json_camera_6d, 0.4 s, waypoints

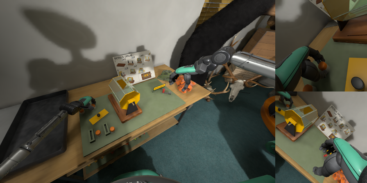R 218 -31 505, -1 74 67, -64 -52 57, 57, tips 15 10 125, 21 83 125, 4 83 125, -13 83 121, -27 86 109. L -345 109 705, 0 54 84, -2 84 -54, 25, tips 15 -26 125, 24 -66 126, 6 -66 125, -10 -40 66, -21 -39 59. Base. Head -9 40. Camera 605, 1 -74 -68
{"right": {"position": [0.218, -0.031, 0.505], "rotation": [-0.771, 0.423, -0.477, -0.637, -0.524, 0.565], "gripper": 0.057, "thumb": [0.015, 0.010, 0.125], "index": [0.021, 0.083, 0.125], "middle": [0.004, 0.083, 0.125], "ring": [-0.013, 0.083, 0.121], "little": [-0.027, 0.086, 0.109]}, "left": {"position": [-0.345, 0.109, 0.705], "rotation": [1.000, 0.018, -0.010, -0.021, 0.842, -0.539], "gripper": 0.025, "thumb": [0.015, -0.026, 0.125], "index": [0.024, -0.066, 0.126], "middle": [0.006, -0.066, 0.125], "ring": [-0.010, -0.040, 0.066], "little": [-0.021, -0.039, 0.059]}, "base": [0.000, 0.000, 0.000], "head": [-0.164, 0.705]}

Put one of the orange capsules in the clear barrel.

{"right": {"position": [0.219, -0.031, 0.505], "rotation": [-0.771, 0.423, -0.477, -0.637, -0.524, 0.565], "gripper": 0.056, "thumb": [0.015, 0.011, 0.124], "index": [0.022, 0.084, 0.126], "middle": [0.004, 0.082, 0.126], "ring": [-0.013, 0.083, 0.121], "little": [-0.028, 0.085, 0.109]}, "left": {"position": [-0.346, 0.109, 0.705], "rotation": [1.000, 0.023, -0.015, -0.028, 0.844, -0.536], "gripper": 0.009, "thumb": [0.016, -0.038, 0.122], "index": [0.022, -0.060, 0.124], "middle": [0.006, -0.063, 0.123], "ring": [-0.010, -0.040, 0.062], "little": [-0.020, -0.039, 0.056]}, "base": [0.000, 0.000, 0.000], "head": [-0.162, 0.705]}
